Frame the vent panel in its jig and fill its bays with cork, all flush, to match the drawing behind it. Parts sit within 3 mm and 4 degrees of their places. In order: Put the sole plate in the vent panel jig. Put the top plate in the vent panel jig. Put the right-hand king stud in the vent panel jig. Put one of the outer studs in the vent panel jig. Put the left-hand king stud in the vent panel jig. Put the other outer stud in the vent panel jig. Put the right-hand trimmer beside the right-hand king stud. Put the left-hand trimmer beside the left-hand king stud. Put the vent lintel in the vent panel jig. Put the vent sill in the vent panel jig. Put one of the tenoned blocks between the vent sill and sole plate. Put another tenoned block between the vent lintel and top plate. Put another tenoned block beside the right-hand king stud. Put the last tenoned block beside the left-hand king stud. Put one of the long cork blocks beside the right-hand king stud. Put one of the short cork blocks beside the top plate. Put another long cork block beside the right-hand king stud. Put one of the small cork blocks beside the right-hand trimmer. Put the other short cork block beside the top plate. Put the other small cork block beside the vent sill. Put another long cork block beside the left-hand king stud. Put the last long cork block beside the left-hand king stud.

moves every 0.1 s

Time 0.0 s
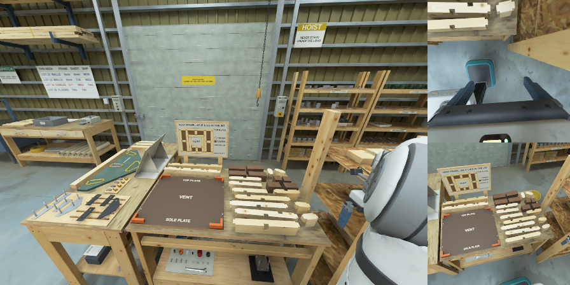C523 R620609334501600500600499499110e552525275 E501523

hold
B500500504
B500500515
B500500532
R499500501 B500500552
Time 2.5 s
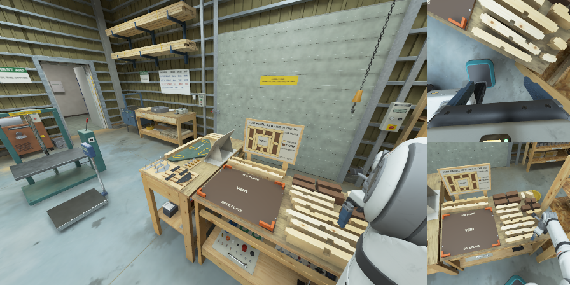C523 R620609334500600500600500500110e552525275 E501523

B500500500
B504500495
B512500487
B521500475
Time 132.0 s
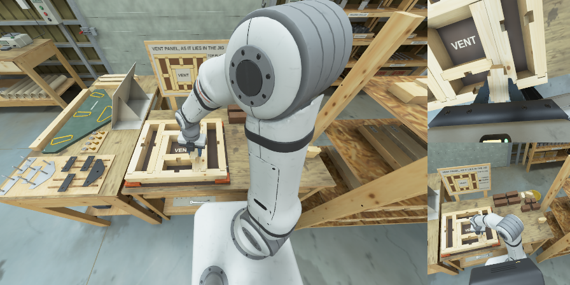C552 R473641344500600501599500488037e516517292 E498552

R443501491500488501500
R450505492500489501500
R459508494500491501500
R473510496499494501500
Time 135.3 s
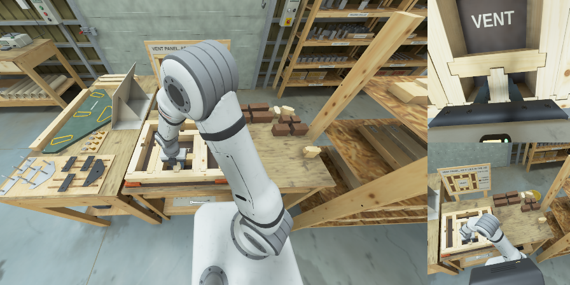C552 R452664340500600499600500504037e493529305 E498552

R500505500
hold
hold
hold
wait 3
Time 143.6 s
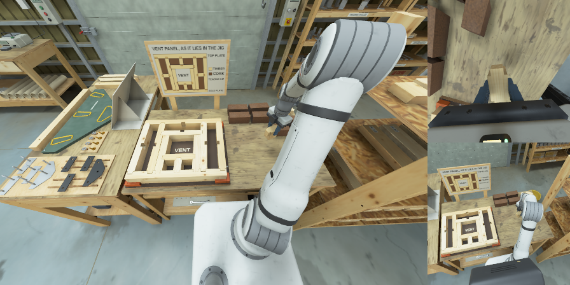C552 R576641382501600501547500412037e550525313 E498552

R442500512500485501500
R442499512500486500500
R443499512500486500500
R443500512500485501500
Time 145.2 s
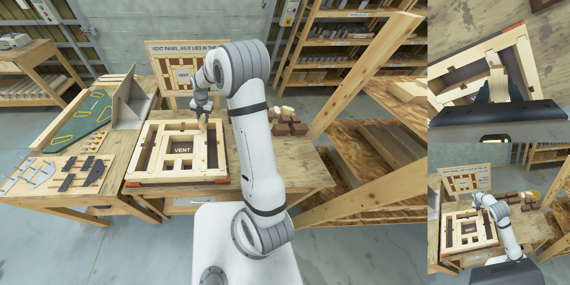C552 R479641401500600500597500478037e510536327 E498552

R443500512500485501500
R444501512500486501500
R449504510500487500500
R458507508500489500500
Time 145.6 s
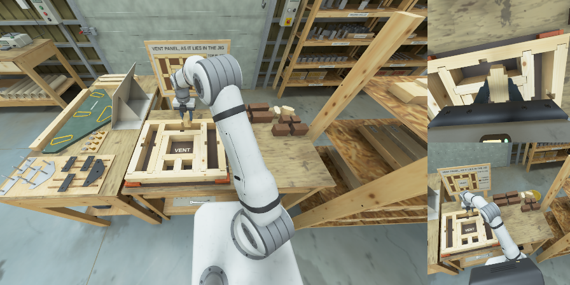C552 R456642405500600500600500498037e499545332 E498552

R473509505500493501500
R487510503
R496506501
R499502500501500500500
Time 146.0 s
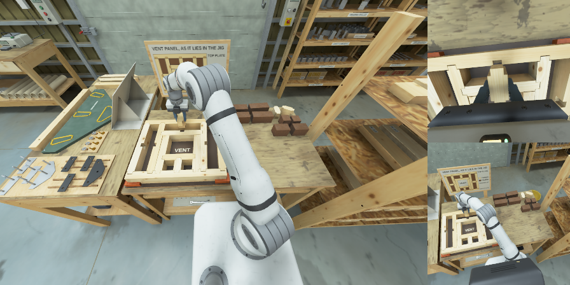C552 R449645407499600500600501504037e494550335 E498552

hold
hold
hold
R501503500
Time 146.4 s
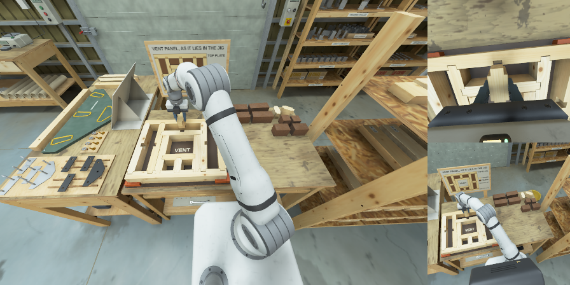C552 R449645407499600501600501504037e494549334 E498552

R501507499
R500510499
R500509499
R500508500
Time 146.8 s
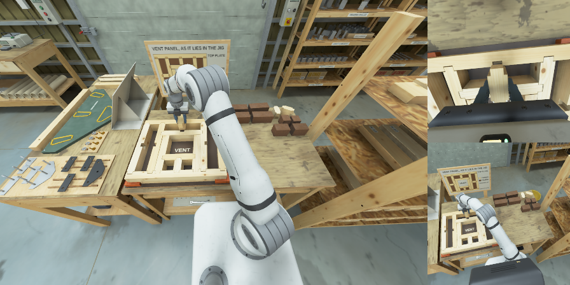C552 R449649407500600501600500504037e494551335 E498552

R500506500
R500504500
hold
hold
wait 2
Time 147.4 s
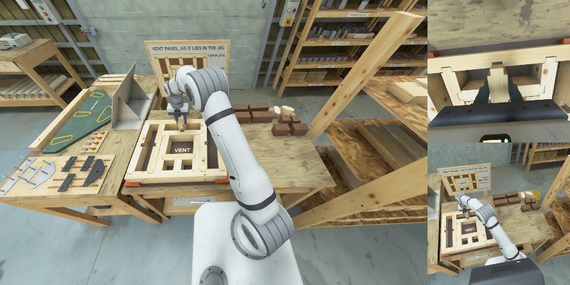C552 R449651407499600501600501504037e493551336 E498552

R500505500499499500500
R500511500
R500515500
R500514499
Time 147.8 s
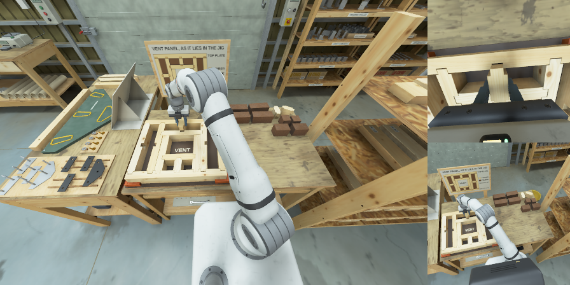C552 R449655407500600500600500505037e493553337 E498552

R500513499
R500513500
R500514500
R500515500
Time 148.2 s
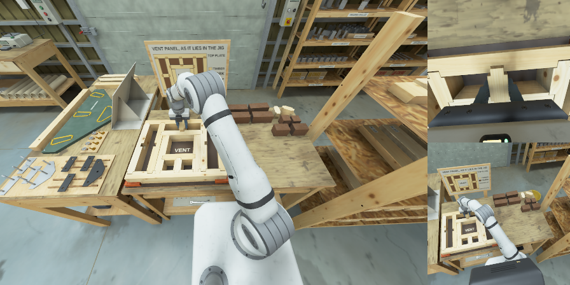C552 R449660407500600500600500505037e492556338 E498552

R500513500
R500509500500500500511
hold
R500501500
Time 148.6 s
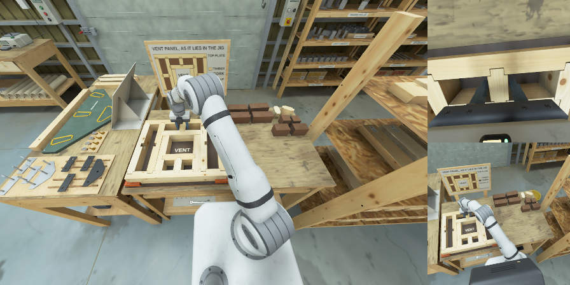C552 R449664407500600500600500505048e491558339 E498552

hold
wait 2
R501493499
R501483499500500500510
R501467500
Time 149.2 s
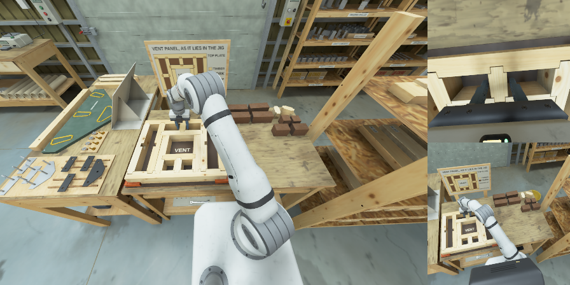C552 R449660406500600500600500505048e491556339 E498552

R504457502
R522464506501497499500
R542479510502493498500
R554492514503491498500
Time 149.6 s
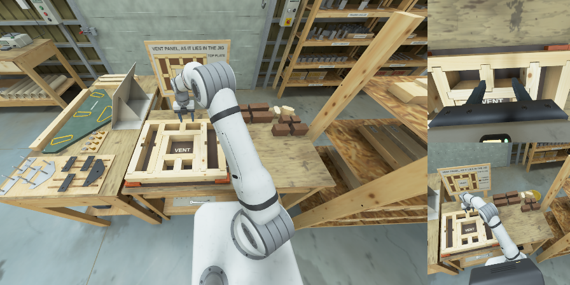C552 R460648410501600502599499511058e497549336 E498552

R556497515503491498500
R556500514503491498500
R557501514503491498500
R557501514503491497500
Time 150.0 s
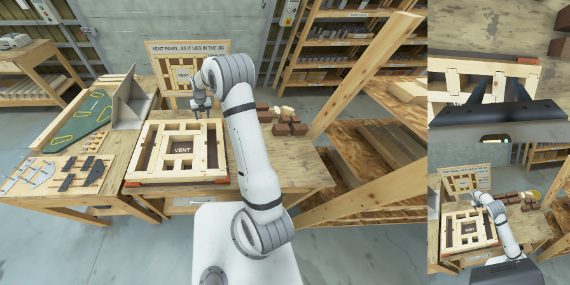C552 R483648416503600506597496523058e508544336 E498552

R557501515503491497500
R556501515503491497500
R557501515503491497500
R557500514503491497500
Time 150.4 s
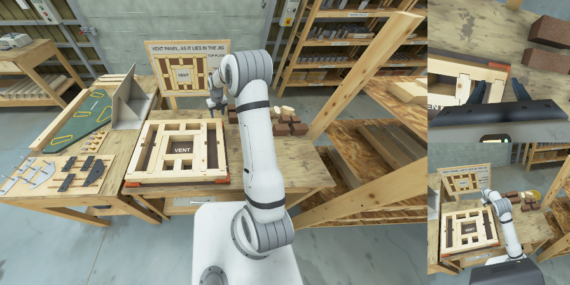C552 R506648422505599511593491535058e518543338 E498552

R557500514503491497500
R556500515503491497500
R556501515503491497500
R556501515503491496500
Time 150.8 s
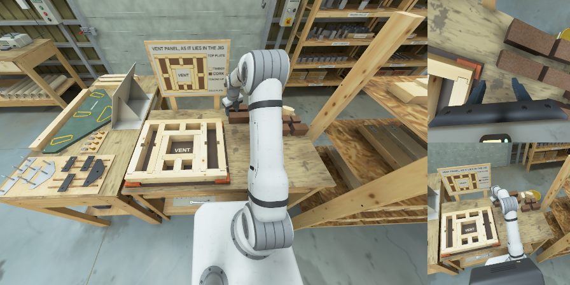C552 R529649429507598516587486547058e529543340 E498552

R557501514503491496500
R557501514503491496500
R557501514502491497500
R557500515502491496500
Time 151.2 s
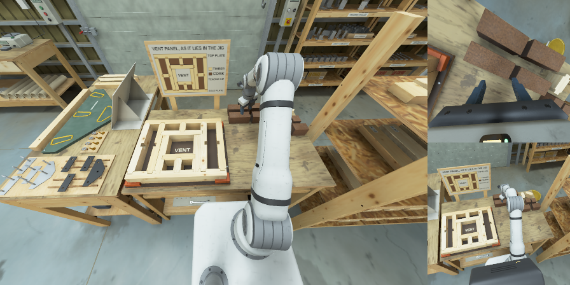C552 R552649435510597520580480557058e539545342 E498552

R556501515503491496500
R556501514503491496500
R556500514503491496500
R557501514502491496500
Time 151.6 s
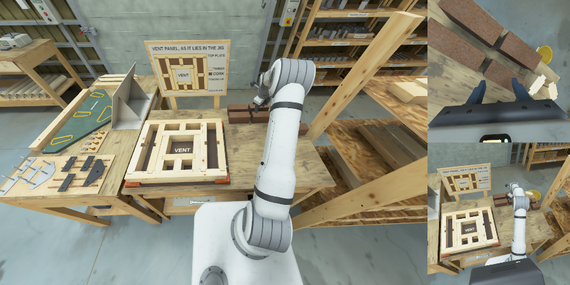C552 R572649440512596525572475565058e550550345 E498552

R557501515502491496500
R557501515502492495500
R556501515503492495500
R556501515503491495500
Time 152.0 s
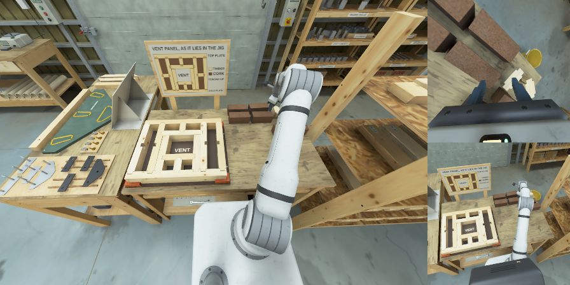C552 R597650447515594529560468573058e561558348 E498552

R557501514502491495500
R557501514502492495500
R555502514502492495500
R548507513502493496500
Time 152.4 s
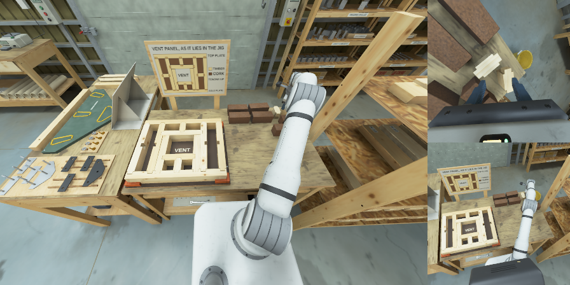C552 R620650453517593533549463579058e572570351 E498552

R538512510502494497500
R523514506
R511512503501499498500
hold
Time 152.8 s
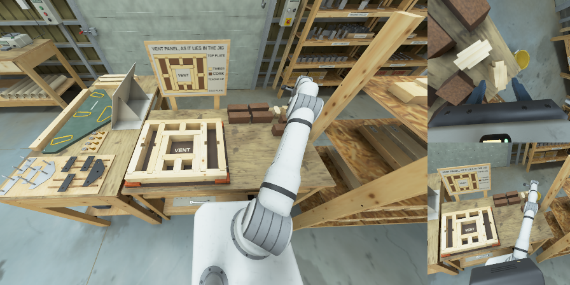C552 R628655455517592535545461580058e578582354 E498552

R500502500
hold
hold
hold
R501507503
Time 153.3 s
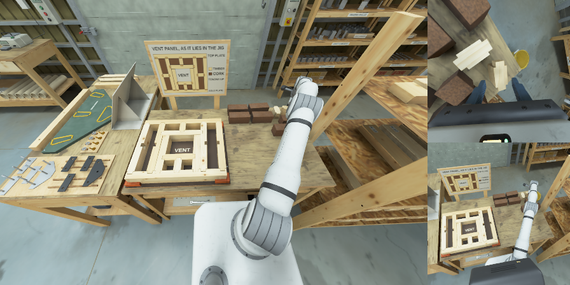C552 R628656455518592535545460580058e578581354 E498552

R503515506
R504521508500499501500
R504521508
R504519507
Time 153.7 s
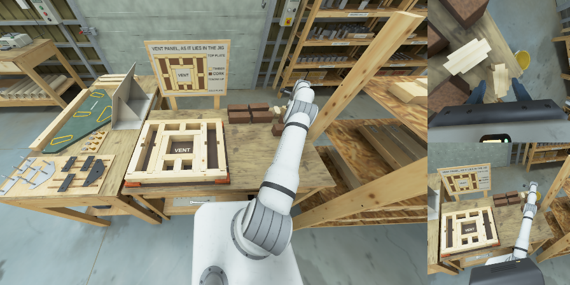C552 R630662458517592535544461581058e579591356 E498552

R503517506
R502510504
hold
R500499500
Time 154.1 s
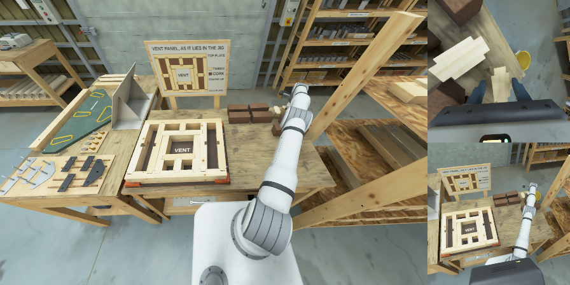C552 R631667460517592536544461581058e580599357 E498552

R500500499500500500468
hold
hold
hold
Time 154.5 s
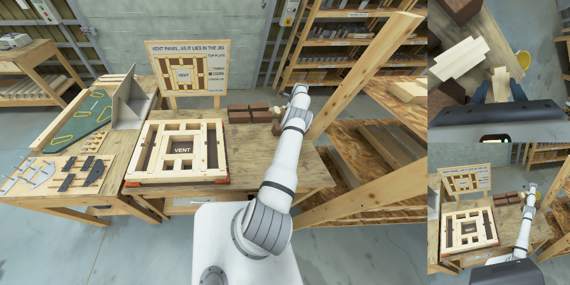C552 R631667460517592536544461581046e580598357 E498552

hold
R500504500
hold
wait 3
R500497501
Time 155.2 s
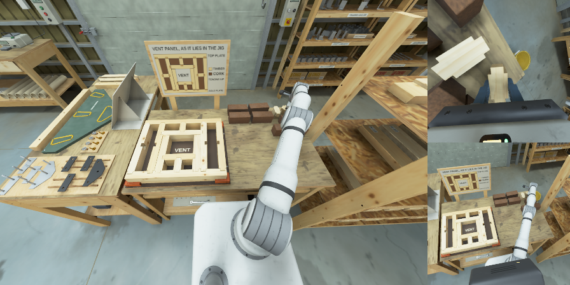C552 R631666460517592536544460580037e580598357 E498552

R500487501
R500468501
R499452498
R493446493
